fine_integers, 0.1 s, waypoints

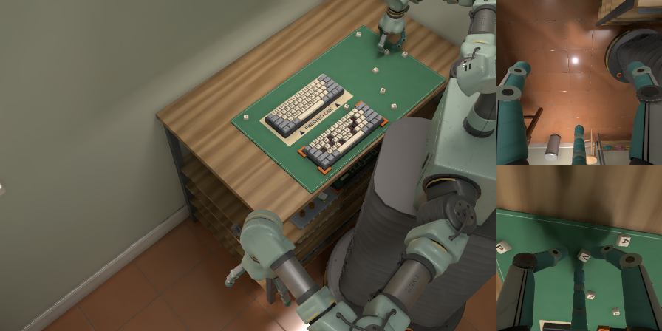R 281 -642 35, 0 0 -100, -65 76 0, 38, tips 0 -27 147, 23 14 146, -23 13 147. L 403 432 245, 0 0 -100, 0 -100 0, 142, tips 0 82 147, 71 -41 147, -71 -41 147. Base. Camera 257 825 1386, 21 -50 -84, -94 -34 -4
28137,-64213,3518,-10832,29483,-13,3779,0,-2717,14652,2335,1365,14618,-2292,1323,14675,40251,43215,24526,-31412,-15,28,14210,0,8200,14657,7109,-4105,14653,-7109,-4104,14653,0,0,0

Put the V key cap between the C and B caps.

28137,-64213,2718,-10907,29478,21,3285,0,-2317,14652,2035,1165,14618,-1892,1123,14675,40261,43247,24462,-31417,-15,14,14210,0,8201,14656,7110,-4105,14652,-7109,-4104,14653,-18,0,2
